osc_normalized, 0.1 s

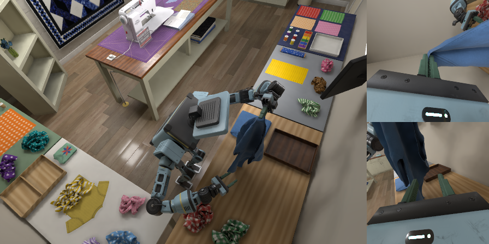R 492 -200 303, 46 88 -7, 89 -46 4, 50. L 514 47 650, -5 -99 -14, 35 11 -93, 3. Base. Camera 532 -683 1576, -34 46 -82, 87 49 -8

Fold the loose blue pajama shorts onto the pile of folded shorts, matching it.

[0.001, 0.006, 0.000, 0.012, 0.018, -0.009, 0.08, -0.004, 0.000, 0.001, 0.000, 0.000, 0.000, 1.00, 0.000, 0.000, 0.000]
